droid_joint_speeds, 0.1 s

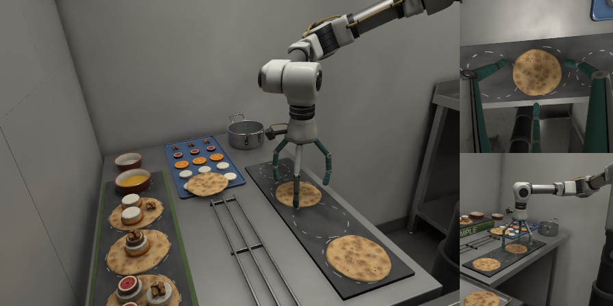R joints 56 44 -68 90 -114 86 -9, 514 -191 35, 0 0 -100, -63 -78 0, 138, tips 0 -75 199, 65 37 200, -66 38 199. Torso joints 530. Base. Camera 910 390 499, -30 -84 -45, -93 37 -7

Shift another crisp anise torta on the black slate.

[-0.04, -0.01, -0.02, -0.04, -0.03, -0.06, -0.02, 0.21, 0.000, 0.000, 0.000, 0.000, 0.000, 0.000, 0.000, 0.000, 0.000, 0.000, 0.000, 0.000, 0.00]
